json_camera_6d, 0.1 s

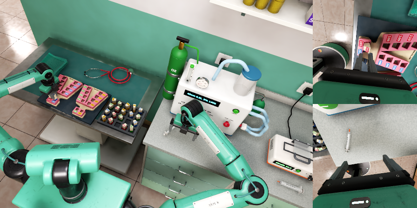R 125 145 1138, -11 58 81, 93 36 -13, 110. L -608 -50 1391, -11 58 81, 40 -72 57, 15. Camera 1248, 11 -58 -81
{"right": {"position": [0.125, 0.145, 1.138], "rotation": [0.363, -0.734, 0.574, 0.926, 0.355, -0.131], "gripper": 0.110}, "left": {"position": [-0.608, -0.050, 1.391], "rotation": [-0.912, -0.379, 0.155, 0.396, -0.719, 0.571], "gripper": 0.015}}

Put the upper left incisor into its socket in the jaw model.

{"right": {"position": [0.126, 0.145, 1.138], "rotation": [0.363, -0.734, 0.574, 0.925, 0.356, -0.130], "gripper": 0.110}, "left": {"position": [-0.608, -0.046, 1.397], "rotation": [-0.912, -0.378, 0.159, 0.398, -0.720, 0.568], "gripper": 0.011}}
